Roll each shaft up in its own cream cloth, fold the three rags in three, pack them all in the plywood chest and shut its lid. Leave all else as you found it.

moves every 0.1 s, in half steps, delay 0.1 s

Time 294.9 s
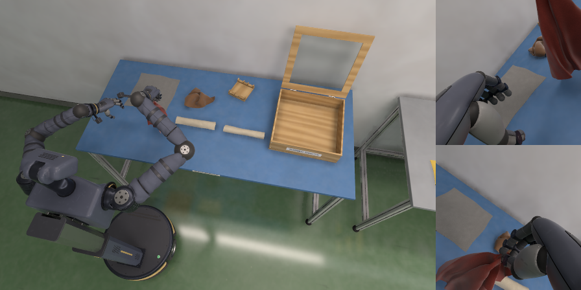C562 R401789473498599515519486597000t515545622i523555625m503553624r488549622l473551609e451776390 L342820476517597520437526427060t515491624i521415625m504416625r487415622l473413609e244807429

hold
R498496499500508500500 L503502492497494490500
R495492496502516501500 L508506486495488481500
R494490495502520501500 L508510483493484477500
R495492494500520500500 L509508482493484477500
R495494494500520500500 L511508483493484477500
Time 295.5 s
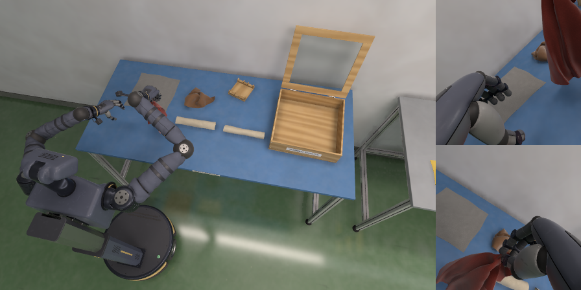C562 R400788472499599516531486594000t515545622i523555625m503553624r488549622l473551609e449774392 L344822473529594518448531420060t515491624i521415625m504416625r487415622l473413609e243813427

R496494495502520501500 L512508484494484478500e497526488
R495492496502522501500 L512508484494484478500e497528488
R495490496502522501500 L511510483493484477500e501532486
R495492494500520500500 L511510483493484477500
R495492494500520500500 L511508483496484476500
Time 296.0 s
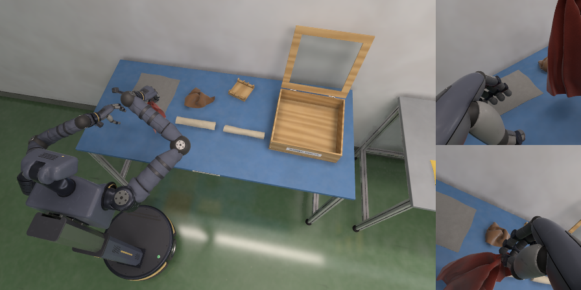C562 R399786471501599517549485586000t515545622i523555625m503553624r488549622l473551609e445772395 L348824469546587519469535412060t515491624i521415625m504416625r487415622l473413609e244821423

R496492495502520501500 L511510483496484476500
R495492496502520501500 L512510481494484478500
R495492496500520500500e485474506 L512510481493484477500
R495492496500520500500e486464502 L511510483493486477500
R496490495502520501500e487464500 L511510483494486478500
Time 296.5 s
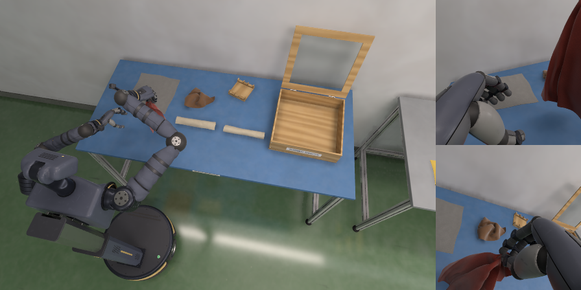C562 R398784470503598517565485575000t515545622i523555625m503553624r488549622l473551609e441766397 L352826465561576523491535407060t515491624i521415625m504416625r487415622l473413609e247832418

R496492495502520501500e486462499 L512510481494484478500
R496492495502520501500e483462499 L514510483494484478500
R496492495502520501500e482466501 L514510483493484477500
R496492495500520500500e482468501 L511510483493484477500
R494492495500520500500e477462500 L511510483496484476500
